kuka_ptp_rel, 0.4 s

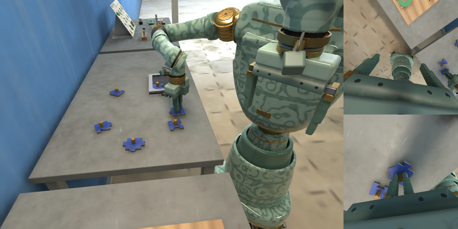R joints 68 71 -71 137 -140 108 109, 354 -281 29, 0 0 -100, -98 -17 0, 13. L joints 128 30 -95 92 154 -120 104, 502 131 277, 0 0 -100, 0 -100 0, 110. Torso joints 253. Base. Camera 864 218 516, -55 -59 -59, -71 71 -4

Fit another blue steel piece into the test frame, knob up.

R: PTP_REL {A1 3.28, A2 6.62, A3 4.06, A4 2.09, A5 6.05, A6 2.10, A7 -4.64}
R: GRIP(0.0)
L: PTP_REL {A1 0.05, A2 -0.04, A3 -0.01, A4 0.07, A5 0.02, A6 0.03, A7 0.09}
